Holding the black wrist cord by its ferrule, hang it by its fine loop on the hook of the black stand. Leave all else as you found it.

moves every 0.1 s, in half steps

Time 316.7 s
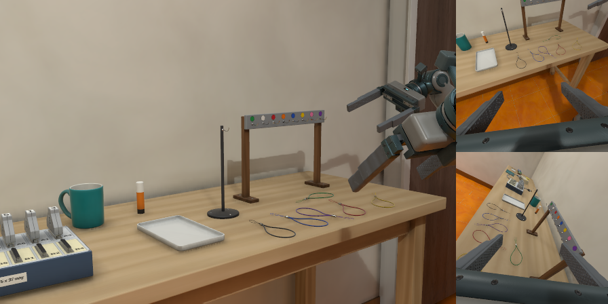C509 R601527605412539473458462583128e717565621 L568540448475560576593494535128e629565368

R502498500 L502498500
L496500512
L485500530
L471504556498498500500
L455508580496496499489
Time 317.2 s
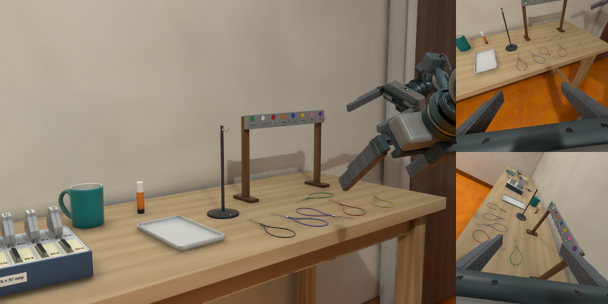C509 R601527605412539473458462583128e717565621 L564541455475561575593494536128e625564368

L446510597494496499500
R504498501 L441512604494496501488
L441512606494496501500e405440510
L441514604496496501487e407432514
L443516604496494501500
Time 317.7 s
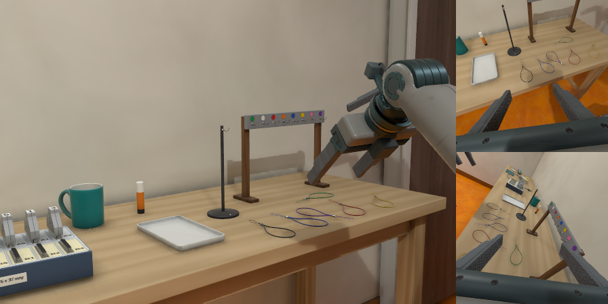C509 R601527605412539473458462583128e717565621 L552544476474565572592495538092e604552370

L443520604494494501486
L441522604494494501500
L442524602494494499483
L444526599494494499500e405364536
L447528593494494501500
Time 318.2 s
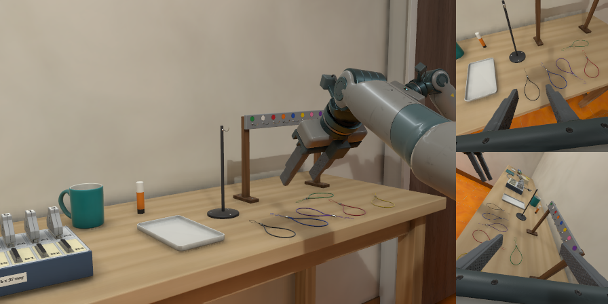C509 R601527605412539473458462583128e717565621 L538550499472569567591496542061e582529377

L450532585494494501481
L451534577494494501500
L454536574494496501484e433324593
L456544574492494499500e435352617
R502498498 L457558580492494499500e434392639
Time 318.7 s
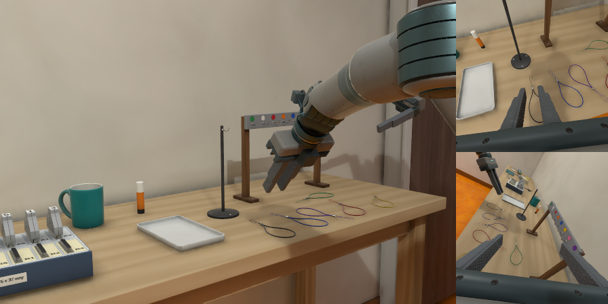C509 R601527605412539473458462583128e717565622 L526560519469573561588498547026e565490395

L462566575490494498500
L470570564490494498500
L479562543
L488550526
L494530513
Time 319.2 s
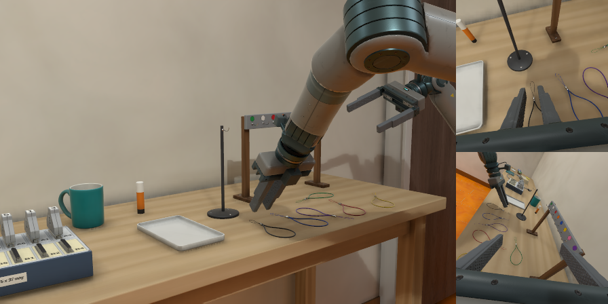C509 R601528605412539473458462583128e717564621 L520573530468577556587500550026e555481418

hold
hold
L502498500
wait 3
R504498501
L504494499
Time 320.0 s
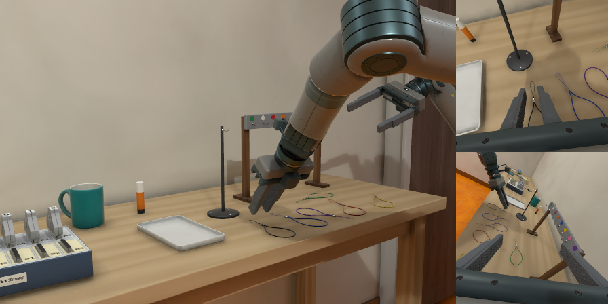C509 R601527605412539473458462583128e717564621 L519575531468577556587500550026e555482419

hold
hold
hold
L502510500e496498515
L504524501e494496523
L504532501e492502525
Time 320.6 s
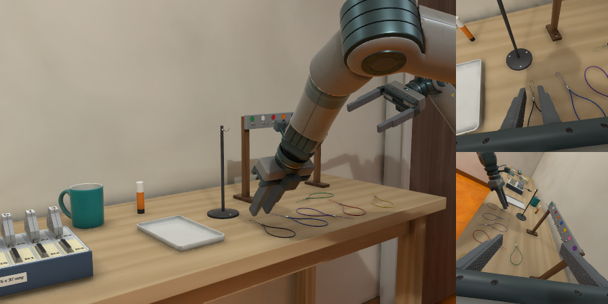C509 R601527605412539473458462583128e717565621 L519577531468577556587500550026e554482421

L504530501
L502522500
R502498498 L502516498
hold
hold
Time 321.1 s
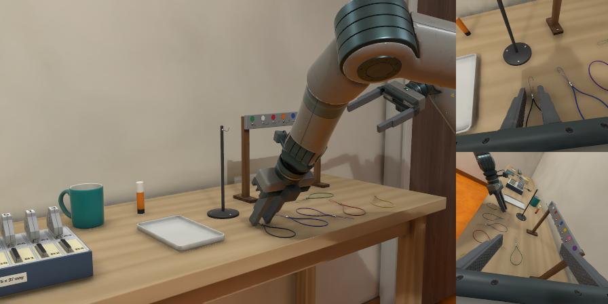C509 R601527605412539473458462583128e717565621 L519583530468577556587500550026e553484422

hold
L504498501500500500488
hold
hold
hold
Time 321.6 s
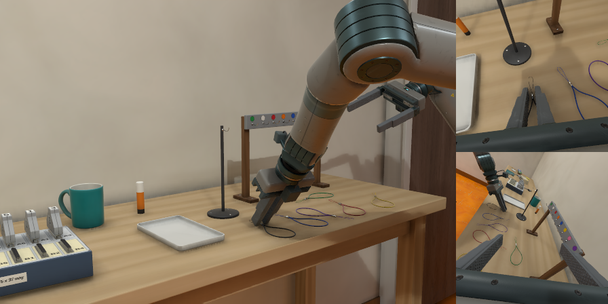C509 R601527605412539473458462583128e717565621 L520583531468577556587500550015e553485422

L502498500500500500486
hold
hold
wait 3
L502482500
L502464500
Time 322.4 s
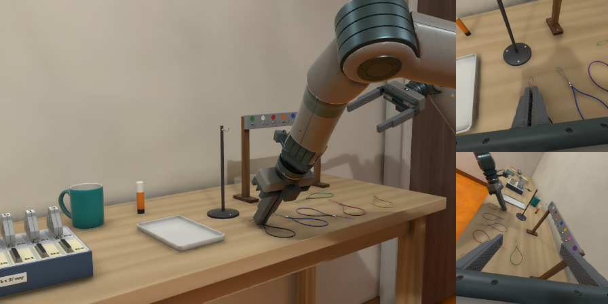C509 R601527605412539473458462583128e717565621 L519581531468577556587500550004e553484422

L502434500500500502500
L502410500500498502500
L498388502502498502500
L495380503504496503500
L493374505504496503500
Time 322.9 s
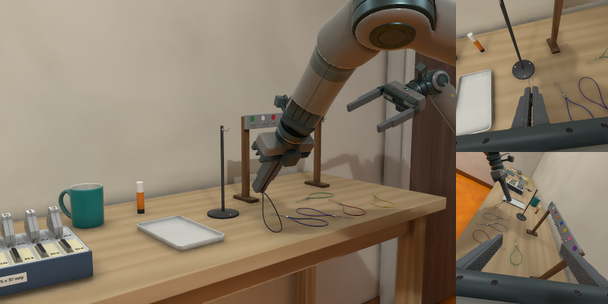C509 R601527605412539473458462583128e717565621 L519562531467575557586500551004e558473418

L491374507504494503500
L486374510504494503500
L484376514505494505500
L479378519505494505500
L474386524507494505500
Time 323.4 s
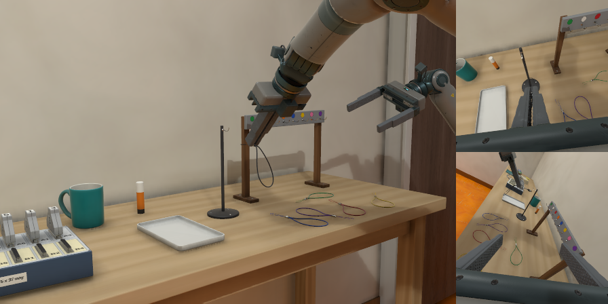C509 R601527605412539473458462583128e717565621 L515535533462572558584500554004e563461416

L468410534507492505500
L466436539507492505500
L470466536
L479488529504498503500
L489498517
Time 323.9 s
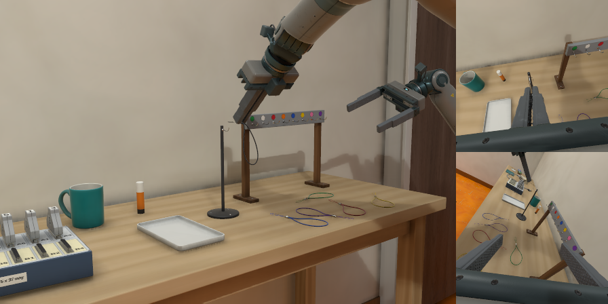C509 R601527605412539473458462583128e717565621 L508522541458569559581500558004e564455423

hold
hold
hold
hold
hold
